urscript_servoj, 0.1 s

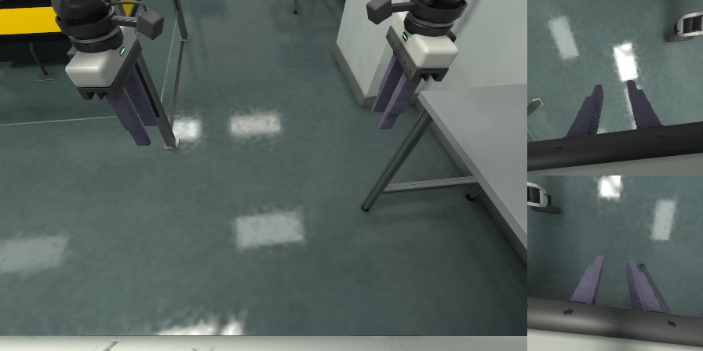R joints 108 37 -110 81 -74 84 -51, 540 -236 373, 0 0 -100, 100 1 0, 38. L joints 106 42 -104 93 101 -86 -41, 498 224 372, 0 0 -100, -100 -1 0, 40. Torso joints 405. Base. Head 0 54. Camera 143 1 719, 58 0 -81, 0 -100 0
servoj([1.8911, 0.6495, -1.9278, 1.4072, -1.2931, 1.4587, -0.8827]) # right
rq_move(179) # right
servoj([1.8479, 0.7409, -1.8136, 1.6218, 1.7713, -1.5048, -0.7128]) # left
rq_move(174) # left
set_torso([0.405])
set_base([0.000, 0.000, 0.0000])
set_head([0.0004, 0.9505])

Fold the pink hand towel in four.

servoj([1.8877, 0.6487, -1.9280, 1.4015, -1.2928, 1.4584, -0.8876]) # right
servoj([1.8453, 0.7369, -1.8122, 1.6153, 1.7722, -1.5052, -0.7240]) # left
set_base([0.016, 0.000, -0.0574])
